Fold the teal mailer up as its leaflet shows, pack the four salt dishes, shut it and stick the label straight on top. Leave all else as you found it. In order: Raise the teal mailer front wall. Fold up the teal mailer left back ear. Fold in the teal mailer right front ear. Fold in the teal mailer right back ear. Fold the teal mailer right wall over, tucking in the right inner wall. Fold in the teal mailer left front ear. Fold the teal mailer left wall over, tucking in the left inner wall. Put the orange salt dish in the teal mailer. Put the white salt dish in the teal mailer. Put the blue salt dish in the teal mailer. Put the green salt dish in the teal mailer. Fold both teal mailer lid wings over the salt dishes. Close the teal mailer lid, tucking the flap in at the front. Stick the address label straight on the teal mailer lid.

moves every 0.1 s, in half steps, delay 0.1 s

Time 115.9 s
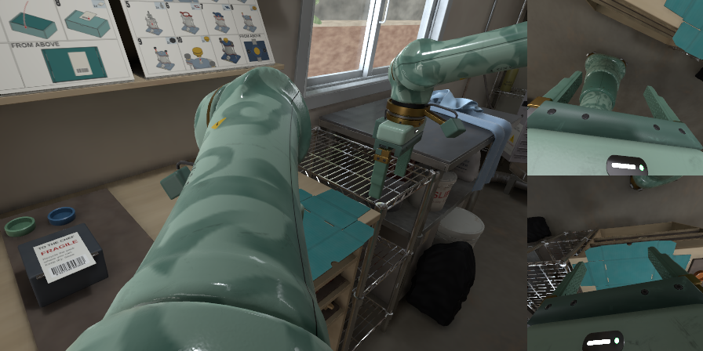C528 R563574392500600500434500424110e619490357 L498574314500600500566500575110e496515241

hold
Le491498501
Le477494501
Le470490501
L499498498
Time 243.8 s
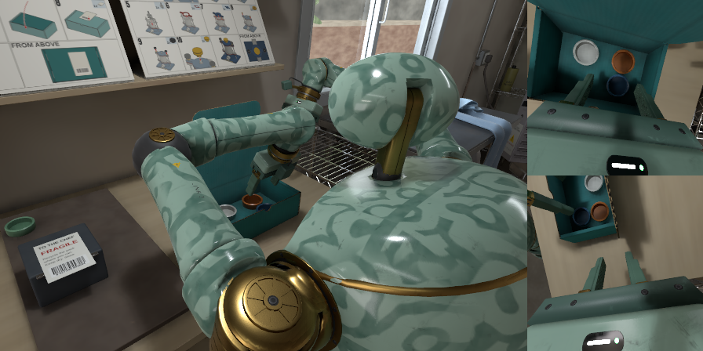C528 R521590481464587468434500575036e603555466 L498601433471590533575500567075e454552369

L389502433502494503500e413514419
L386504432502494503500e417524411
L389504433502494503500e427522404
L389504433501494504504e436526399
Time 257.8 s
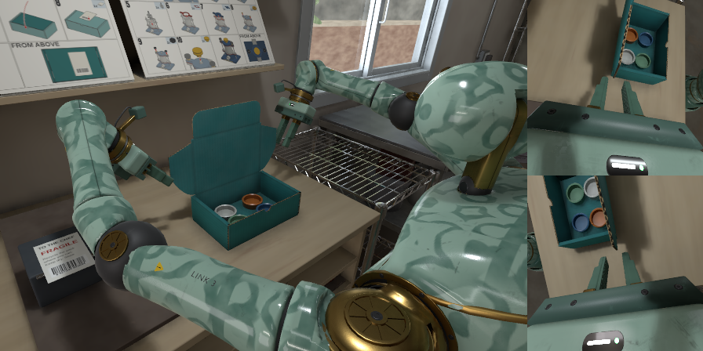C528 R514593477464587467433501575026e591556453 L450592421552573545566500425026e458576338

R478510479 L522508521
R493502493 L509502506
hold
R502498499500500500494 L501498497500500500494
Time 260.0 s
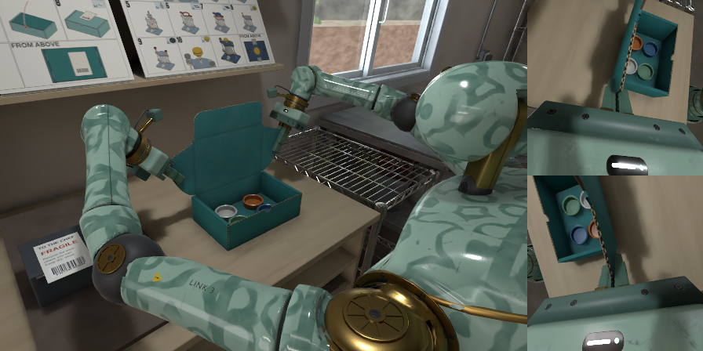C528 R511594472458588476449500586002e600556456 L455594423541573554579500439002e455581330

R516498470501570502500 L528500488503430501500
R510498469499574503500 L529500490503428501500
R505498468499574503500 L530500491503430501500
R500500468501576504500 L531502496503430501500
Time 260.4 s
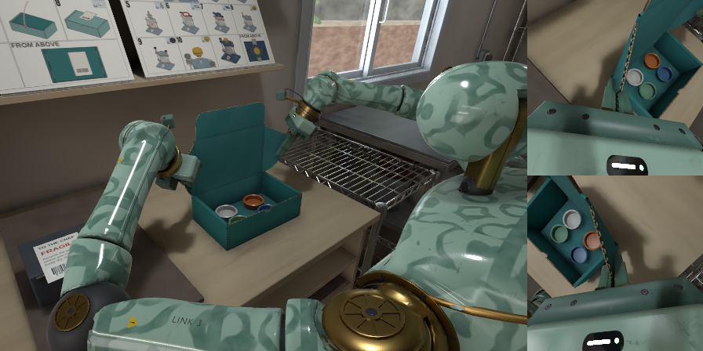C528 R514594465450586503503498600002e613554458 L461594421505571570600502491002e451582315

R499502470503574508500e493466490 L530504499506430501500
R496502469505572511500 L530506501509430503500
R492504471505572514500 L529508504512432504500
R494510473510566522500 L528514502523436509500
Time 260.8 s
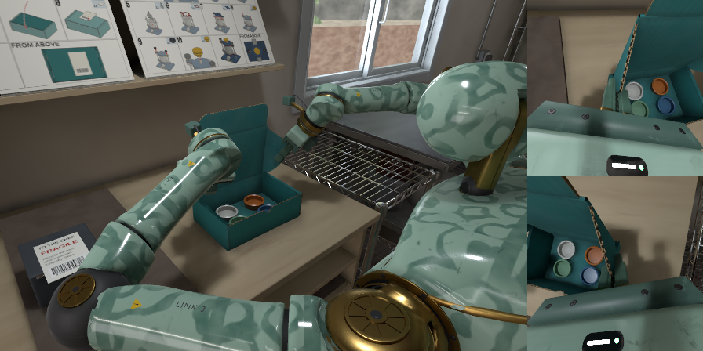C528 R513596459453581535557498582002e608547455 L467595421464565567589502546002e453578323

R498516472519556531500 L528520498533446516500
R501518477521540531500 L522520497535466520500
R504516488519516524500 L513520494527486518500
R506514491517502518500 L505518494520498518500
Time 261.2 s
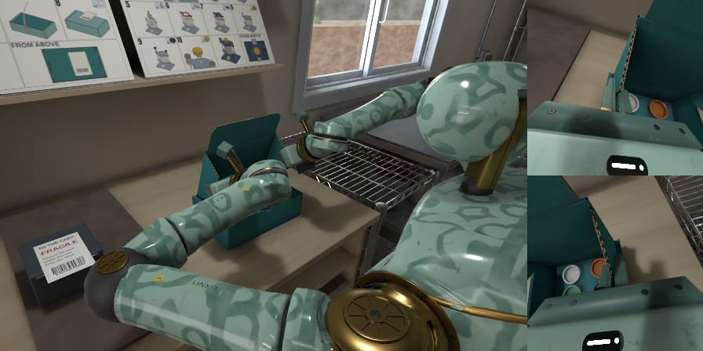C528 R512599454451562561579502562002e601546453 L472599420439542567573497568002e456584331

R505514489517498515500e485484489 L504516492518500519500
R501514484517496515500e459418443 L503516491518500519500
R504514488517498515500e428362384 L504516492515502519500
R509508496e445398397 L504510495508502512500
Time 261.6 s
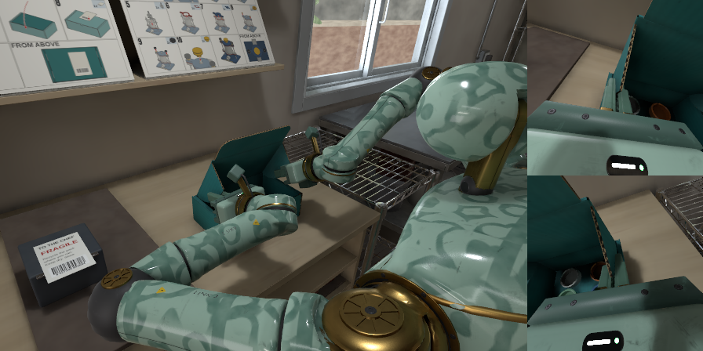C528 R513603452443545569578502563002e591530440 L473602418435522573574497567002e456591329

R508500502501500502520e484458455
hold
hold
hold
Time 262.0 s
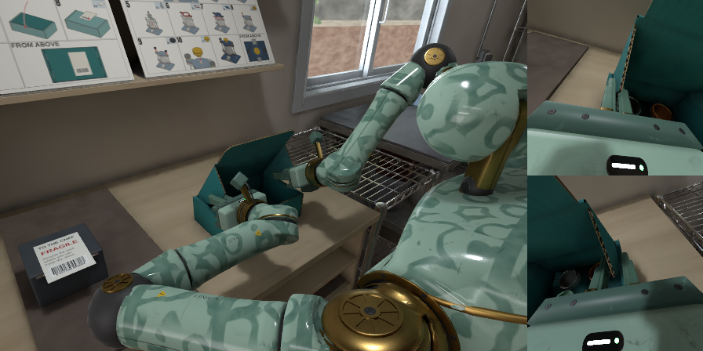C528 R514603453443544569578502563022e589524434 L474602418435520573574498567002e456591328

R505496497501500497504
R529478471501498497500e526484499
R554454444502494492509e557474505
R561440461506482469500e598480523
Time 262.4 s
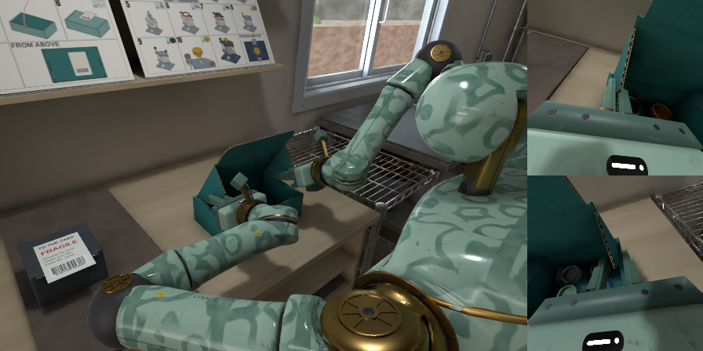C528 R520598446443545568576499565035e595521434 L474602418435520573575498567002e456591328

R553436493509466446508e629494536
R541440513511458434500e621512536
R526442524511454434505e588520527
R506442530508450437500e551510511
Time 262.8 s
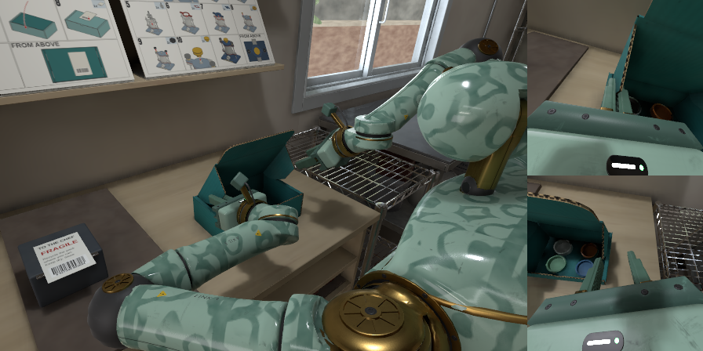C528 R529585447450566556546465582048e619522441 L474602418435520573575498567002e456591328

R487438531506446438505e510492493
R470436530505442441500e474486486
R455436530503440444500e443498495
R440444512501442448500e412500488
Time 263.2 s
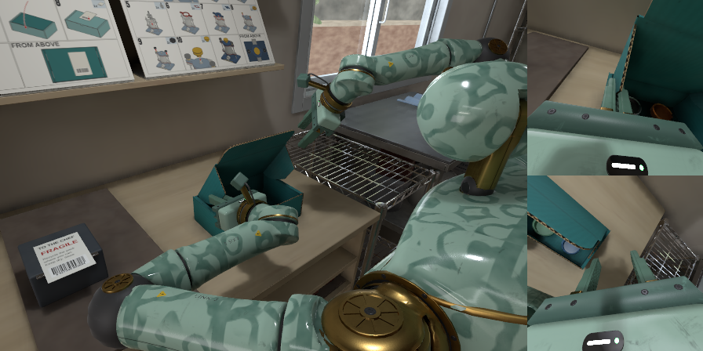C528 R524571454464585539488455588053e615521440 L474602418435520573575498567002e456591328

R427458485501446456500
R414472455503458469500
R409486434502470482503
R409494427503474486500
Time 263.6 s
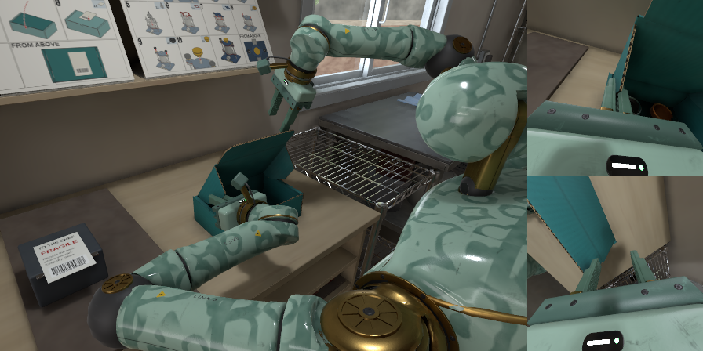C528 R505564446476593528450463578054e590520431 L474602418435520573575498567002e456591329

R413496426502476489500
R449510440500484493500
R497528461497494495500
R524538474494500495500
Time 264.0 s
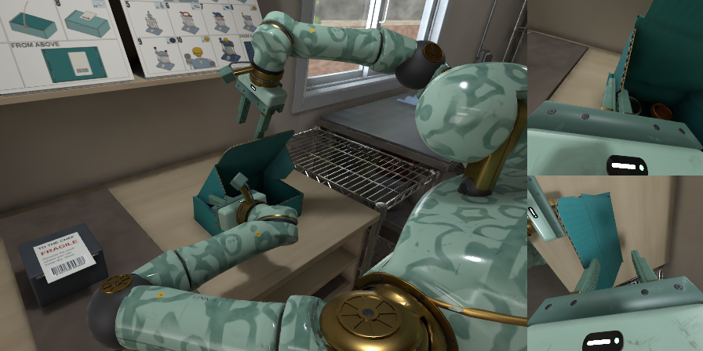C528 R494567432479595524438468572056e577522422 L474602418435520574575498566002e456591329

R526544478491502494500
R519552482489500491500
R512554489488500489500 L496498501496498498522
R508538494
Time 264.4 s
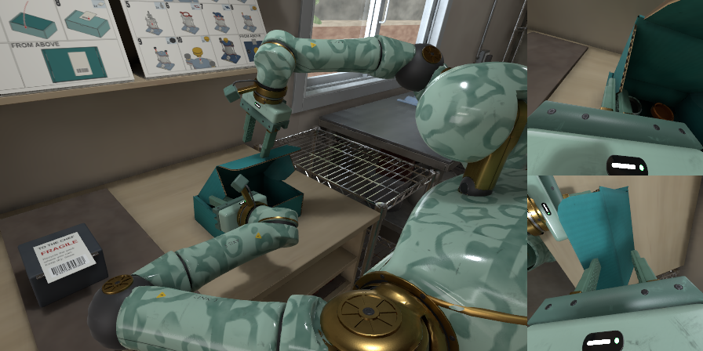C528 R498577429485598516437478574056e577525426 L474603418435520574575498566011e456592328

R504516499 L496496501497498499500
R502504503500500500500
L502498499
L526500468
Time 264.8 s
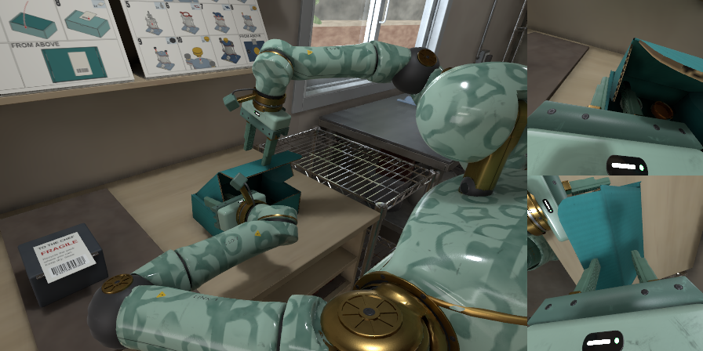C528 R498578428486598515436480574056e577526427 L473602418435521573574498567024e456591329

L555500428e508542487
L525502420e496524459
L471502433e478486425
L446504474e478468435
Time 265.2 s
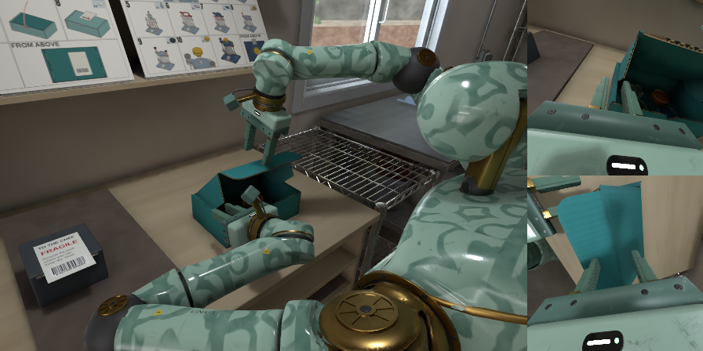C528 R498579428486598515436480574056e577526427 L477603403435521573574498567024e454595319

L448506519e489472473
L475508534e498488508
L505510525
L515514514
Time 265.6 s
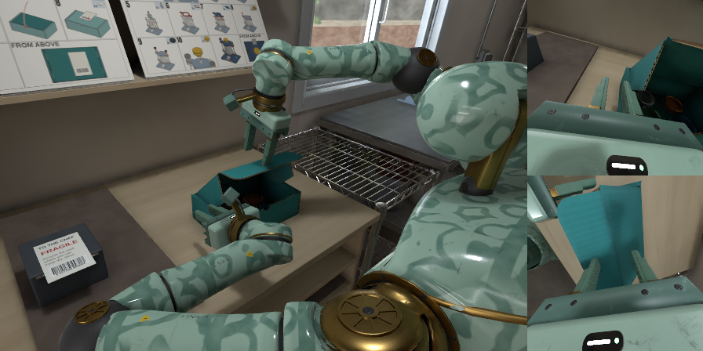C528 R498579428487598515436480574056e577526427 L471605408435521573574498567024e453592318

R501502502 L508520504
R508512494 L503522501
R514526485 L500520500
R512536489504500502500 L500522500
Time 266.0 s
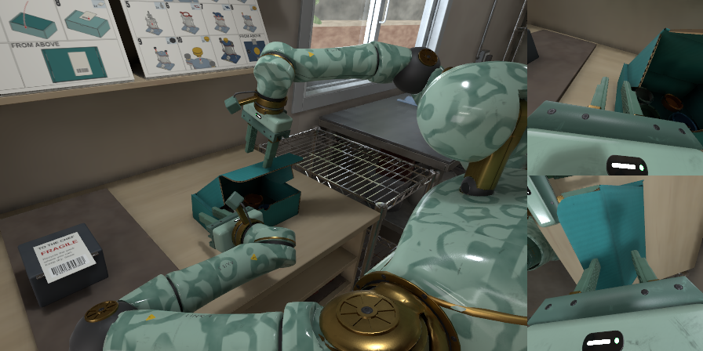C528 R500581427486598516436479574056e578526428 L472607408434519573574497567024e454594319

R505538497505500504500
R499526503
hold
hold
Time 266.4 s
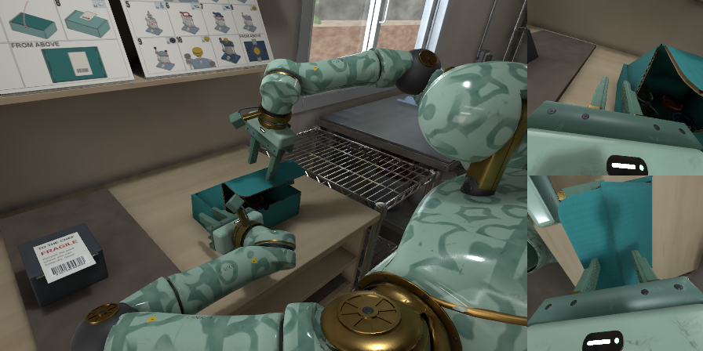C528 R501586425485597517437477574057e579527430 L472607408434517573574497567024e454595319

hold
R503526501
R506548498505502504494
R500542507527504522500
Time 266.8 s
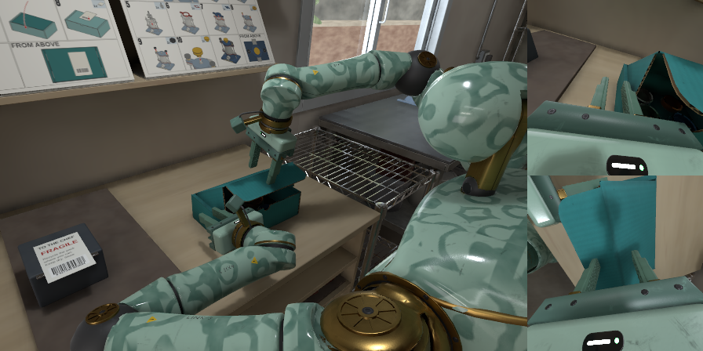C528 R502591424484597518438476574051e580529431 L472607408434517573574497567024e454595319

R491526516549502539495
R486524519544498536500
R481532522527498522500
R481536522516500513500
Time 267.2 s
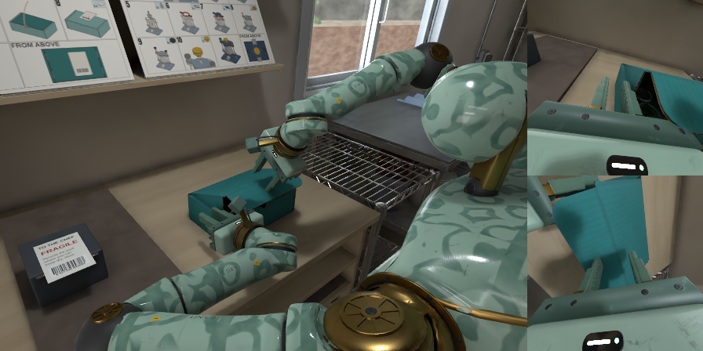C528 R502593425463582543447443563046e583523429 L471607408432514572573500569022e455596320

R485542520510502508500
R489550515509502506500
R493504505499500498500 L493506505499500498500
R492500506
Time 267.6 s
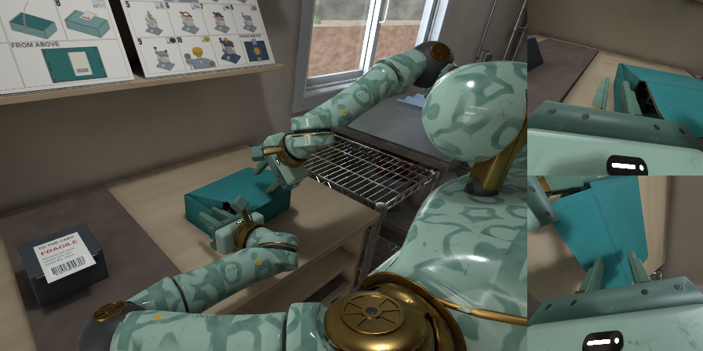C528 R502594425462581545447441561045e583523429 L471607408431513571572502570024e455596321

hold
hold
hold
R495498503
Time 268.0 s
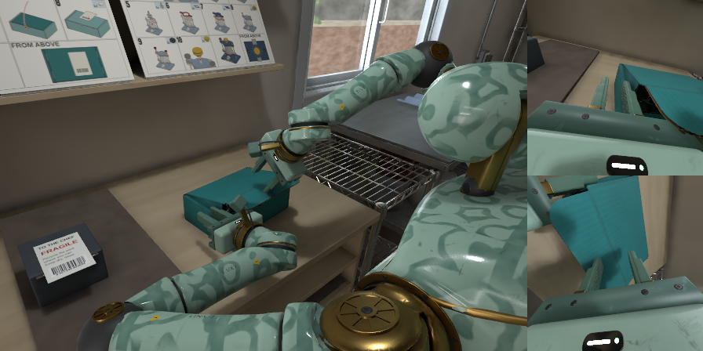C528 R501593426462581544448441562045e583523429 L471607408431513571572502570024e455596321

R497484502
R501470497
R505462494501500502476
R517468489498494497500
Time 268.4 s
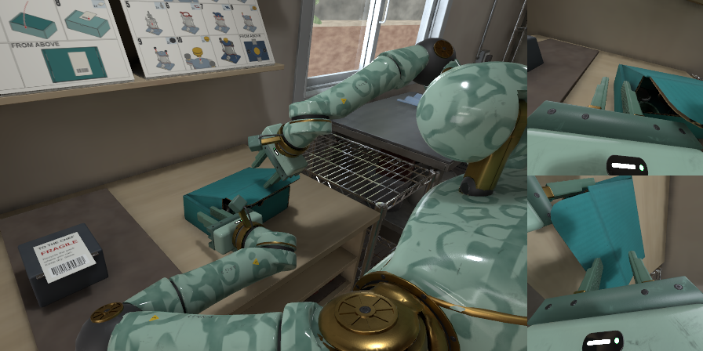C528 R501588425462581545448441562046e585521428 L471607408431513571572501569024e455596320

R524482486493488493460
R526488485492486491477
R525488483492486491500
R515494490494490495500
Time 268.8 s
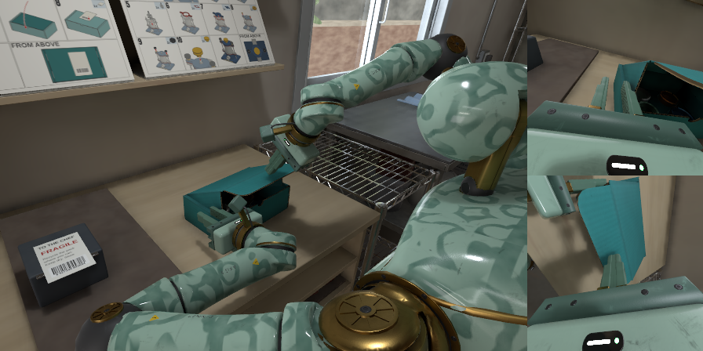C528 R507584421462585536438448559000e592519430 L471607408431513571572501569024e455596320

R504500499
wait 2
R500500500
hold
R498502501
hold
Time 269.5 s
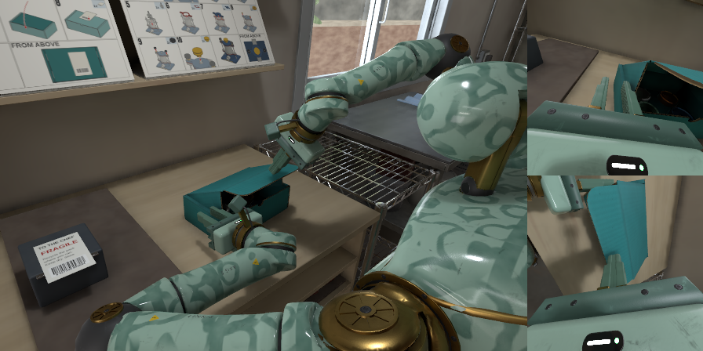C528 R508583421462586534437449558000e592519431 L471607408431513571572501569024e455596320

R499502503
hold
hold
hold
R485496496491502487540 L498508501
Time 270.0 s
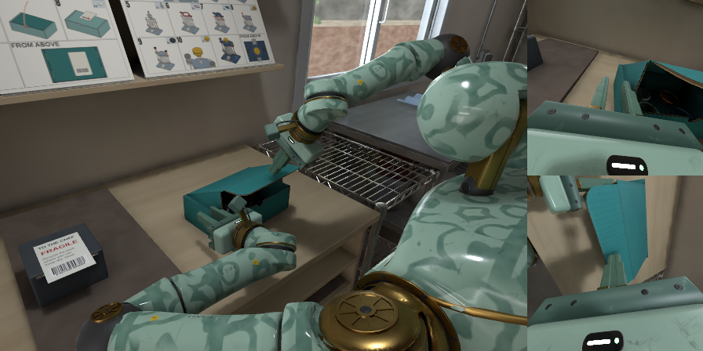C528 R508584421462586534437449558000e592519431 L471607408431513571572501569024e455596320

R470492489481502476540 L498510501
R464490486476500473540 L498512501
R467494486476498475540 L498512501497500499500
R473514496482498481540 L499516503
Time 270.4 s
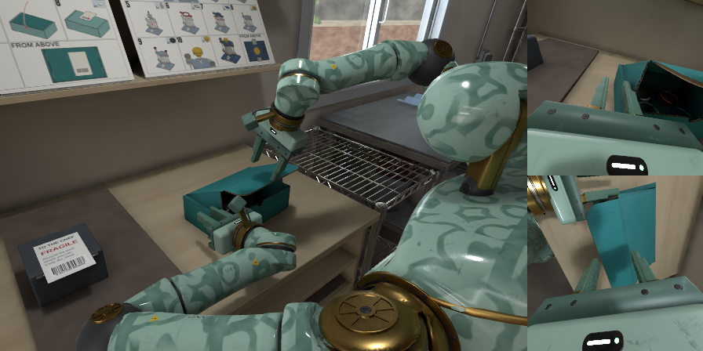C528 R501582418480596519429472565080e581523427 L470607408431513571572500569024e455596320

R481536511488500486520 L499518503
R484544516492500491500 L499520503
R482542517493500493500 L499522503
R481526518494500495500
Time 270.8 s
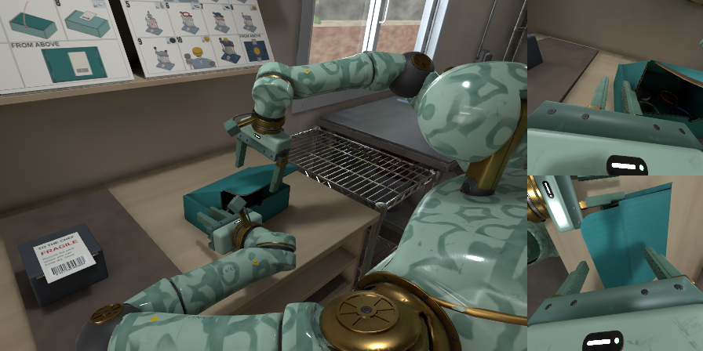C528 R497590421488599511427484567100e574530428 L471607408431513572572500569024e455596320

R479510519
R484504516
R490508510501500502500
R490512510502502503500
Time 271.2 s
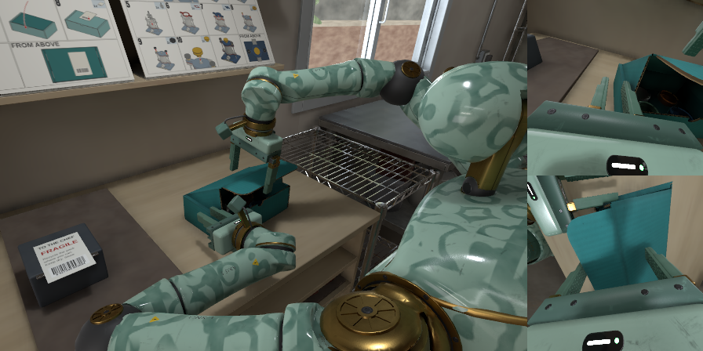C528 R494592423489599510427486567101e571533428 L471607408432513572572500569024e455596320

R486512512505500504497
R484512516507500507500
R482514517510500510493
R482516517513500515500
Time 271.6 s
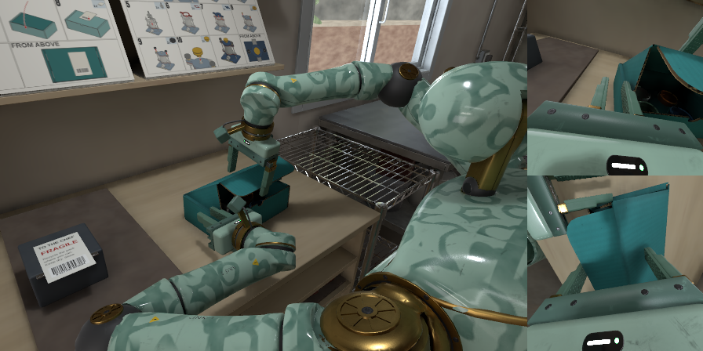C528 R492594425485598514428480566093e571534428 L470607409431513572572500569024e455596320

R486518515514500517500
R490512510510500510500
hold
R496504505
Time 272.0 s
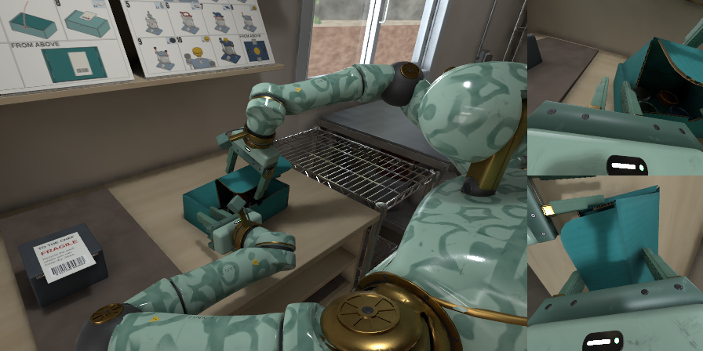C528 R491596426478595521429470564092e572534429 L470607409431513572572500569024e455596320

hold
R495506506500500500511
R491514511492498491500 L500524500
R489522515483496482512
R487520513488498486500
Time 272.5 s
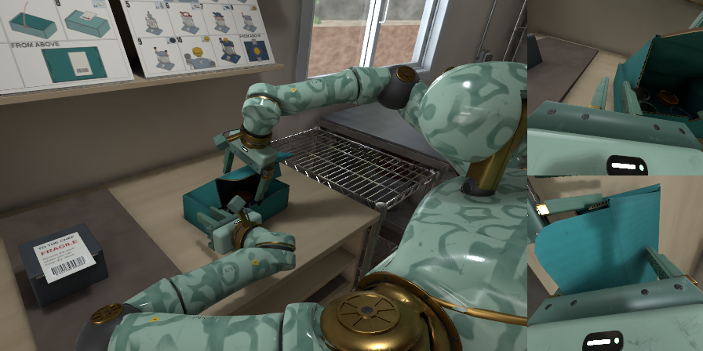C528 R489599428484598514427479565110e569537429 L470607409431513572572500569024e455596320

R486516515498500497500
R484516516506500505500
R481516518511500512495
R481514518515500519496
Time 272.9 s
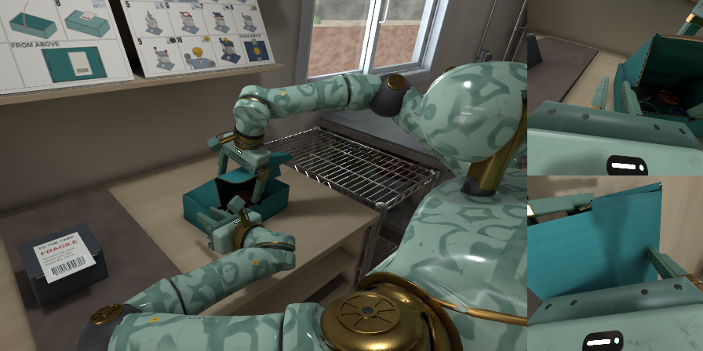C528 R486601431481597517428475564107e567540429 L470607409431513571572499569024e455596320

R484512516521498524490
R486506515526498531485
R487502513527498532470
R486500512526498531500
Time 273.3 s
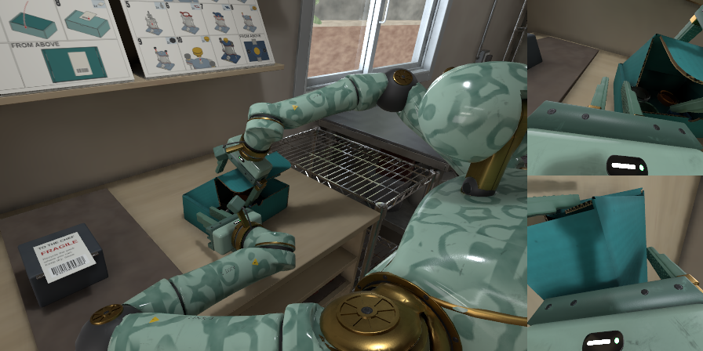C528 R484603433462586534436449557106e572536431 L470607409431513571572499569024e455596320

R488500511524498527460e510480493
R493500507514498517484e503484491
Re502496499
R500506500
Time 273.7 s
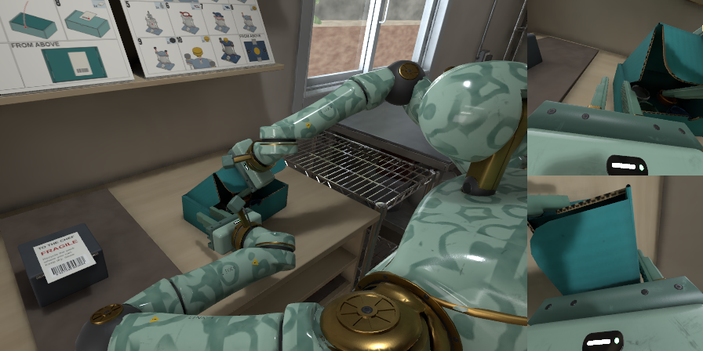C528 R482602435450575544444434550067e573533429 L470607409431513571572499569024e455596320

hold
R500506500498498497497
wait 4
R505500497496498498514
R510492490498498497513
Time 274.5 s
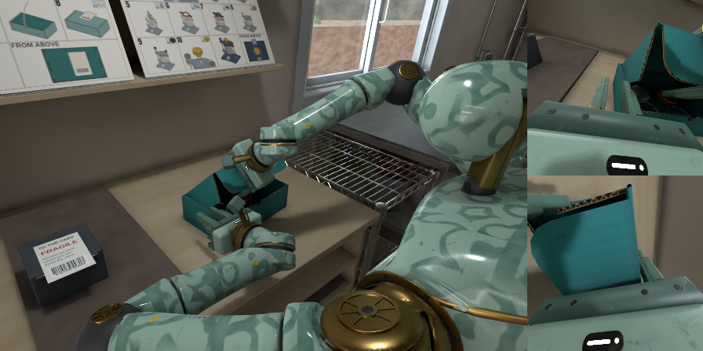C528 R482602434451575544444434550081e573533429 L470607409431513571572499569024e455596320

R522466483499500498500
R534446472
R541436465
R544436465498500497492
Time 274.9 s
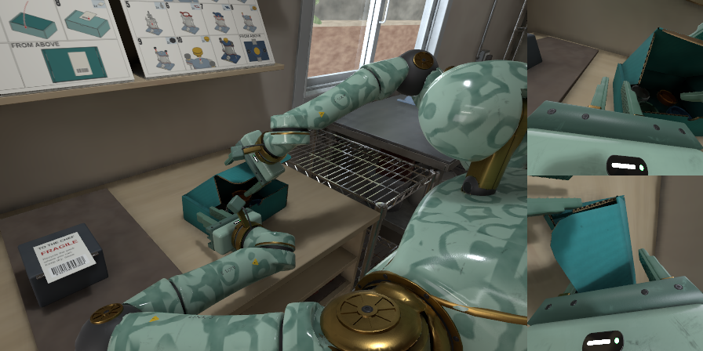C528 R489591428451576543443434550080e580525428 L470607409431513572572499569024e455596320

R538446474487502485500
R530458484476502473474
R524468486472502466500
R519472485472500466500
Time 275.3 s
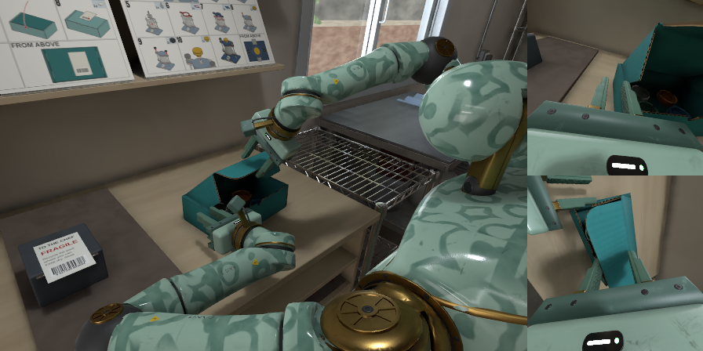C528 R497581424465588532434453559046e584521427 L470607409431513571572499569024e455596320

R511484488481500479500
R502496496493500493500
hold
hold
